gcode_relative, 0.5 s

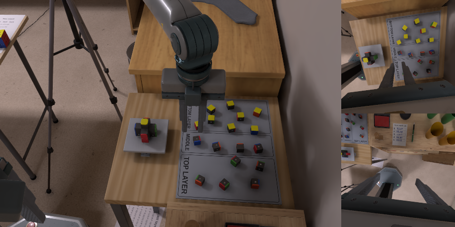R 422 -131 1196, 0 0 -100, 0 -100 0, 128. L 588 279 975, -1 0 -100, 100 10 -1, 26. Base. Camera 648 -196 1603, -14 62 -77, 98 17 -5

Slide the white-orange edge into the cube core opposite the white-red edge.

T1 G91 G1 X0.3 Y-0.2 Z-0.1
T2 G91 G1 X88.4 Y17.0 Z-53.8 A0.0 B0.0 C1.0 S26.0
